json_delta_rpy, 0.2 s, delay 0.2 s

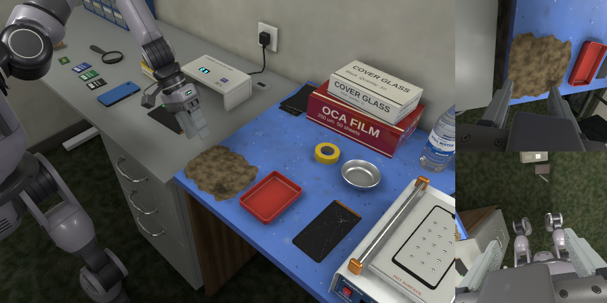R 403 11 392, 0 0 -100, 0 -100 0, 94. L 254 492 87, 49 2 -87, 87 1 49, 53. Camera 798 97 667, -53 48 -70, 70 71 -5

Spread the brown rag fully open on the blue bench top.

{"right": {"position": {"x": 0.1, "y": -0.1, "z": 0.0}}, "left": {"position": {"x": 16.1, "y": 7.1, "z": 14.6}, "rotation": {"roll": -0.2, "pitch": 8.1, "yaw": -0.6}, "grip": 0.78}}
